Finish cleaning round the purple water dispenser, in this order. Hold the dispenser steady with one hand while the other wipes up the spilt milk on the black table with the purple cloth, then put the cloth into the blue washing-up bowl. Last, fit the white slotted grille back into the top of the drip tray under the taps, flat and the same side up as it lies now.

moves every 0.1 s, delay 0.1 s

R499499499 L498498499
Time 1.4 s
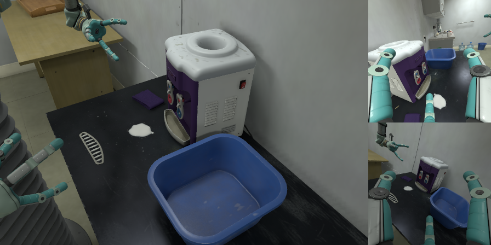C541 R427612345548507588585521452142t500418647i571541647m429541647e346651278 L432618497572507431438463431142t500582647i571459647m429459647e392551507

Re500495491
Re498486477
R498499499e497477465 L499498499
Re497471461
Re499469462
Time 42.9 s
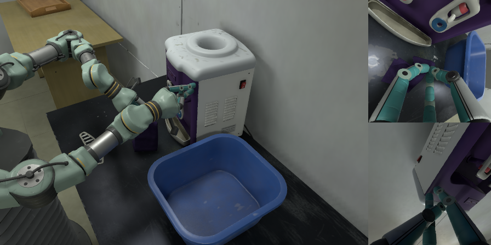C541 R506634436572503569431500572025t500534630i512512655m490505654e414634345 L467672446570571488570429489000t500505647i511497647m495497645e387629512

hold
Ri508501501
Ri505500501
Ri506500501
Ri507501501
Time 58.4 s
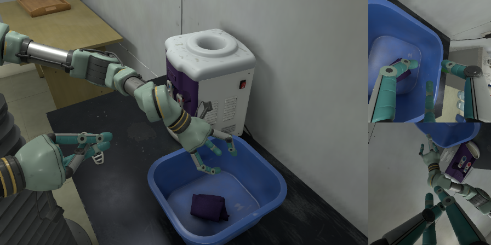C541 R460600342571525566432500573026t500534630i513512655m490505654e376587247 L525647376570571490570429490055t500536647i531482647m469482646e437613436

L495497503500499500500
L490497506500497501500
L480497512499493502500
L468496517499488504500
L457496524498484505500
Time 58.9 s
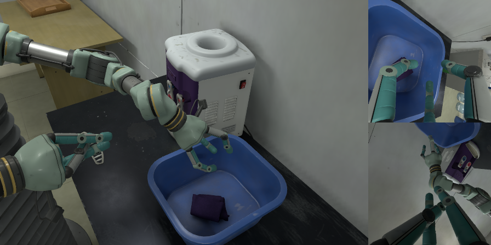C541 R460600342571525566432500573026t500534630i513512655m490505654e376587247 L521646379570572493571430494055t500536647i531482647m469482646e437614438

L449494528498481506500
L445494531498479506500
L443494532498478506500
L443495532499477507500
L444494532499477507500e498495517
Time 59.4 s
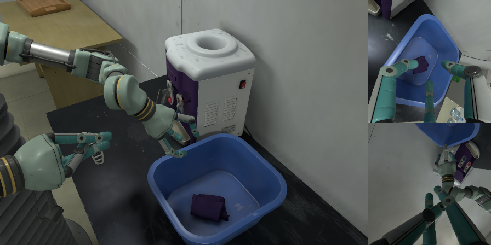C541 R460599342571525566432500573026t500534630i513512655m490505654e376587247 L500645390564577508575436516055t500536647i531482647m469482646e433619447

L444493531498478507500e505469525
L444493531498478506500e510444531
L443494533498478507500e510430530
L442495535499477508500
L444495534499477508500
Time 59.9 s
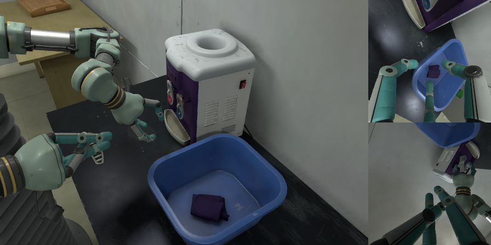C541 R460600342571525566432500573026t500534630i513512655m490505654e376587247 L475643404551582525571443542055t500536647i531482647m469482646e435604459

L447496532498476507500
L452498528499476506500
L458501525499476505500
L465504521500477503500
L470506518500477502500
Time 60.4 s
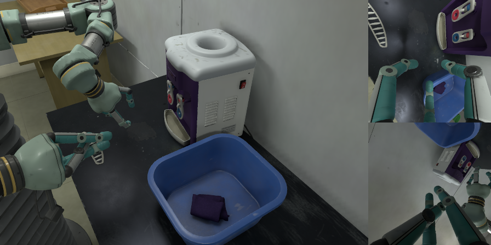C541 R460599342571525566432500573026t500534630i513512655m490505654e376587247 L451643419531587538554450568055t500536647i531482647m469482646e434584466

L474506516501477501500
L475506515501477501500e500494499
L475507515501477500500
L475507515501477500500
L475507515501477500500
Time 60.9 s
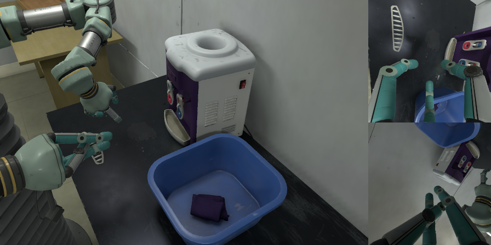C541 R460600342571525566432500573026t500534630i513512655m490505654e377587247 L440646426517587547530450581055t500536647i531482647m469482646e434578467

L475507515501477501500
L476507515501478501500
L476507515501478500500
L476508516501478500500
L475508516501477500500e492508516
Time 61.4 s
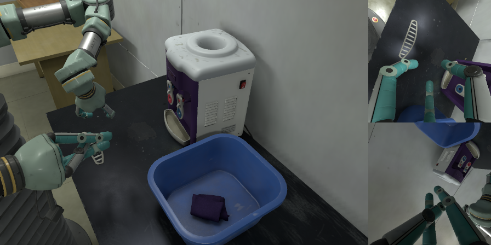C541 R460600342571525566432500573026t500534630i513512655m490505654e376587247 L429650433499586551500449586055t500536647i531482647m469482646e433577470

L476507516501477500500e491509516
L475507516501478500500e490507518
L476507516501478500500
L476508515501478500500
L479509513501477501500
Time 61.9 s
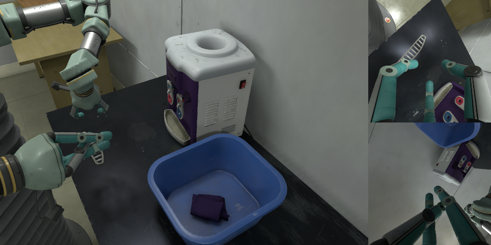C541 R460599342571525566432500573026t500534630i513512655m490505654e376587247 L417654441480585548468448579055t500536647i531482647m469482646e428579477

L483510511501478502500
L488511508501478503500e489513516
L492513506501478504500e489516514
L495514504501478504500
L497514503501478504500
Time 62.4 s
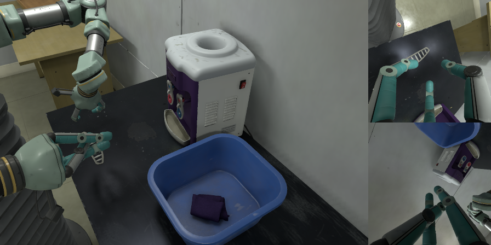C541 R460600342571525566432500573026t500534630i513512655m490505654e377587247 L411660445461583540445444562055t500536647i531482647m469482646e423584485

L498515502501478504500
L498515502501478505500
L498515502501478505500
L498515503502478505500
L498515503502478504500
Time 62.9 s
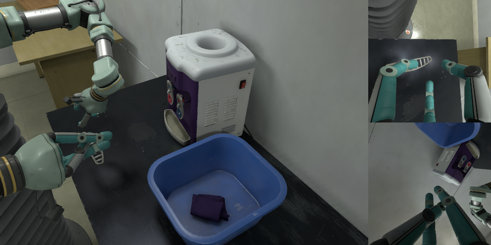C541 R460599342571525566432500573026t500534630i513512655m490505654e377587247 L410667446443579525432439540055t500536647i531482647m469482646e419589489

L497515503501478504500
L497515502501478504500
L497515502501478505500
L497515502501478505500
L497515503501478504500
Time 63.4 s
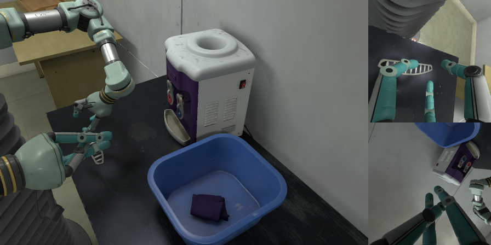C541 R460599342571525566432500573026t500534630i513512655m490505654e377587247 L409673446433574507427433516055t500536647i531482647m469482646e415593493

L497515503501478504500
L497515503502478504500
L497515503502478505500
L497515502502478505500
L497517502501478504500
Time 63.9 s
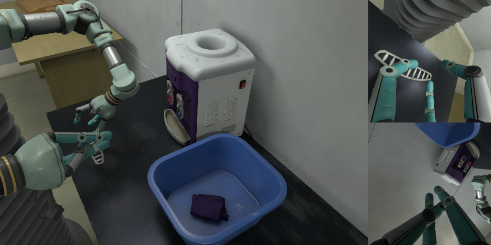C541 R460599342571525566432500573026t500534630i513512655m490505654e377587247 L408681447429568482433427487055t500536647i531482647m469482646e411597497

L496520502500479504500
L496523502500481504500
L497524502499483503500
L499521501499486502500
L499516500499490501500
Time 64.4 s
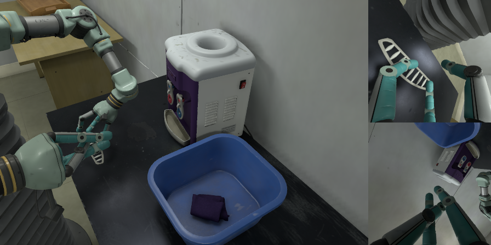C541 R460599343571525566432500573026t500534630i513512655m490505654e377587247 L407690447433564463444423469055t500536647i531482647m469482646e406602499

L499509499500494501500
hold
L499500499
hold
hold
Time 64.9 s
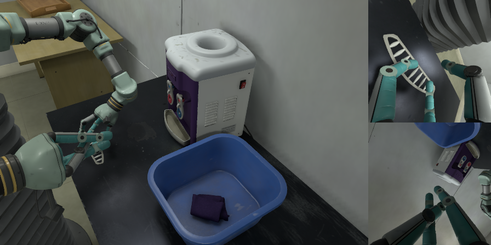C541 R460599343571525566432500573026t500534630i513512655m490505654e377587247 L407695447435563456448422465055t500536647i531482647m469482646e406605499

hold
hold
hold
L499499499
hold
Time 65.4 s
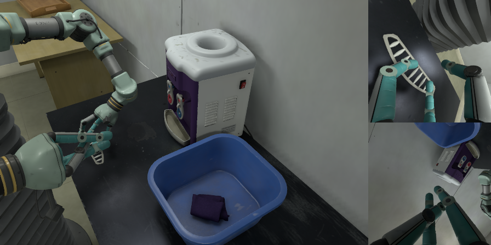C541 R460599343571525566432500573026t500534630i513512655m490505654e377587247 L407695447435563457448422465055t500536647i531482647m469482646e406605499

hold
hold
L499499499
L499501499
L499503498
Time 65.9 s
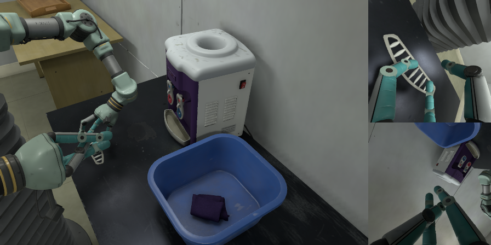C541 R460599343571525566432500573026t500534630i513512655m490505654e377587247 L407695447435563457448422465055t500536647i531482647m469482646e406605499

L498505498
L498505498500501500500
L499505499
L499505499
L499506499
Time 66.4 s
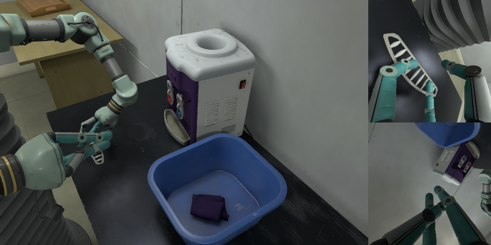C541 R460599343571525566432500573026t500534630i513512655m490505654e377587247 L407698447435563457448422465055t500536647i531482647m469482646e407607497

L499506498500500499500
L499505498
L499505499
L499505500
L499506500
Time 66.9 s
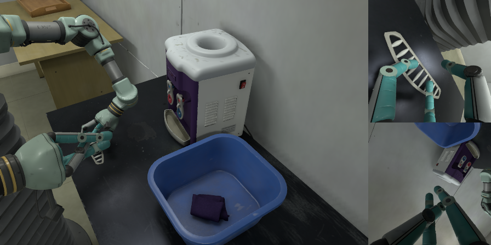C541 R460599343571525566432500573026t500534630i513512655m490505654e377587247 L407701446435563457447422465055t500536647i531482647m469482646e407609496

L499506499
L499506499
L499504499
L499498500
Li501496501
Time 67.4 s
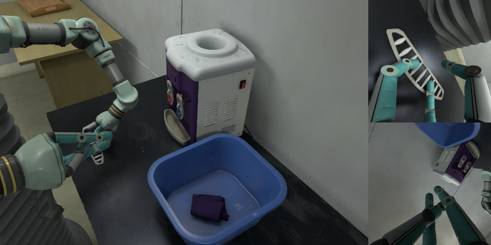C541 R460599342571525566432500573026t500534630i513512655m490505654e377587247 L407703446435563457447422465053t500536647i530485646m469484646e408611495

hold
Li501497500
Li501497500
Li501497500
Lt500495500i496501500m504502500
